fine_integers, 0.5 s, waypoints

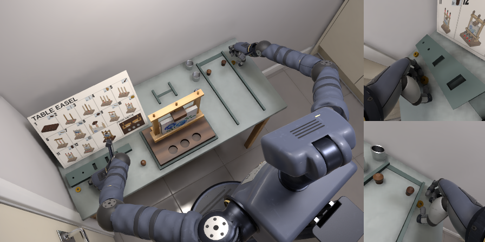R 592 -479 32, 4 17 -98, 98 -21 1, 19, tips 16 23 106, 17 71 107, 6 44 74, -10 40 66, -21 39 59. L 550 370 -5, 0 1 -100, -31 -95 -1, 18, tips 17 -24 106, 17 -70 107, 6 -44 74, -10 -40 66, -21 -39 60. Base. Camera 105 339 1405, 28 -27 -92, -67 -74 1
59188,-47860,3182,-23564,-19021,-2122,1891,1646,2341,10609,1682,7075,10723,585,4388,7441,-993,4028,6562,-2073,3891,5950,54999,37050,-465,-30965,4932,-9,1816,1656,-2353,10613,1712,-6986,10703,597,-4352,7425,-1001,-4006,6636,-2124,-3904,5986,0,0,0

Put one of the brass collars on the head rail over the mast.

59236,-47893,3158,-23638,-19129,-2144,1823,1651,2304,10580,1637,7084,10766,583,4395,7378,-1003,4040,6637,-2111,3878,5982,54973,37069,-548,-31010,4950,-104,939,1756,-2853,10613,1727,-6191,10744,595,-4352,7439,-1007,-4005,6649,-2116,-3909,5948,0,-2,0
